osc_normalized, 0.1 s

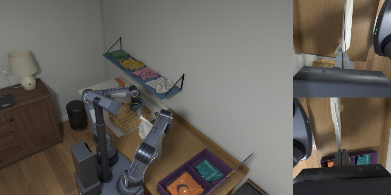R 378 -103 354, 17 15 -97, 98 1 17, 2. L 374 171 341, 17 -14 -97, -98 -2 -17, 2. Base. Camera -381 -840 1445, 50 63 -60, 80 -60 4

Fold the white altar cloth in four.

[0.000, -0.005, -0.006, 0.000, 0.000, 0.000, 0.98, 0.001, 0.005, -0.001, 0.000, 0.000, 0.000, 0.96, 0.000, 0.000, 0.000]
